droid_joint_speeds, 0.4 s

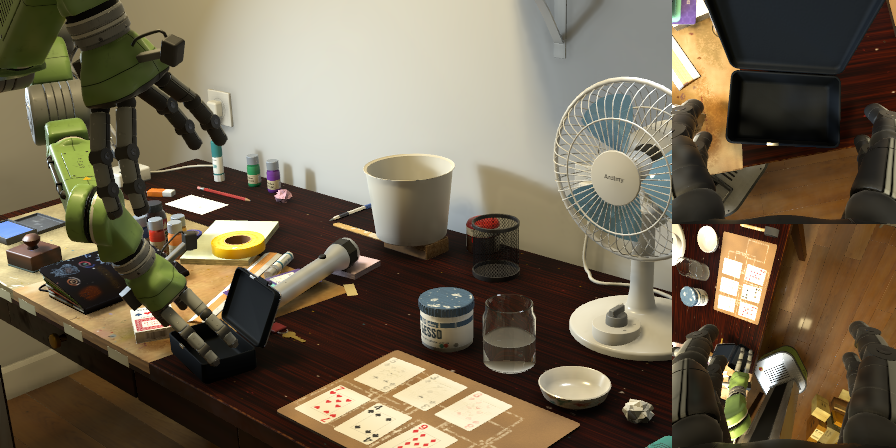R joints 51 0 96 28 86 -157 144, 428 -519 417, 29 9 -95, -43 -87 -22, 126, tips 18 -74 147, 18 74 147, -18 74 147, -18 -74 147. L joints -67 9 28 44 3 -106 -132, 366 -153 53, 43 28 -86, 56 -83 1, 126, tips 18 86 139, 18 -85 140, -18 -85 140, -18 86 140. Torso joints 793. Camera 657 -1583 731, -5 94 -34, 100 3 -6

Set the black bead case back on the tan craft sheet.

[0.00, 0.00, 0.00, 0.00, 0.00, 0.00, 0.00, 0.00, 0.000, 0.000, 0.000, 0.000, 0.000, 0.000, 0.000, 0.000, 0.000, 0.000, 0.000, 0.000, 0.03, -0.09, 0.23, 0.08, 0.21, -0.35, 0.59, 0.00, 0.000, -0.031, 0.014, 0.000, 0.033, 0.013, 0.000, 0.036, 0.010, 0.000, -0.039, 0.010, 0.000]
